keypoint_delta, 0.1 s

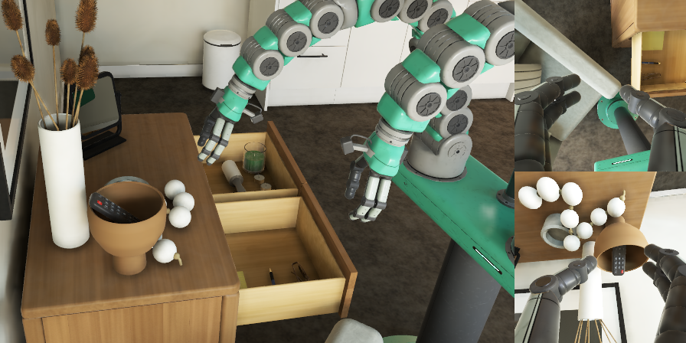R -64 675 1156, -48 87 -11, 20 -1 -98, 55, tips 0 -12 145, 12 59 146, -12 60 146. L 236 613 874, -23 97 1, -14 -4 99, 46, tips 0 32 145, 12 -31 146, -12 -31 147. Camera 1153, 5 54 84, 100 -9 0

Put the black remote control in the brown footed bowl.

R504496501503502501502503501t500500500i500500501m500500500 L500500500500500500500500500t500500500i500500500m500500500
